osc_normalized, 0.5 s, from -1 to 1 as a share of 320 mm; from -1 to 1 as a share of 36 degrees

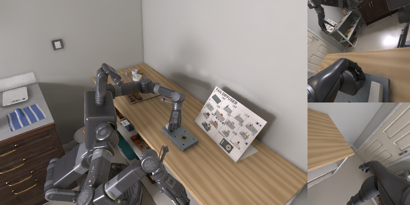R 299 -603 184, 0 0 -100, 70 -72 0, 96, tips 15 -12 123, 21 106 124, 4 106 125, -13 107 122, -28 104 102. L 484 -95 66, 0 0 -100, 50 87 0, 2, tips 16 -36 123, 27 -65 126, 6 -43 118, -10 -43 56, -22 -41 51. Base. Camera 90 -1040 1033, 22 78 -59, 96 -28 -1

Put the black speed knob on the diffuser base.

[0.002, -0.001, -0.001, 0.000, 0.000, 0.000, -1.00, 0.000, 0.000, 0.000, 0.000, 0.000, 0.000, 0.000, 0.000, 0.000, 0.000, 0.000, 0.000, 0.000, 0.000, 0.000, 0.002, -0.001, 0.000, 0.000, 0.000, 0.000, 1.00, 0.004, 0.029, 0.017, 0.001, -0.006, 0.003, 0.001, -0.008, 0.005, 0.000, 0.001, -0.003, 0.000, 0.000, 0.000, 0.000, 0.000, 0.000]
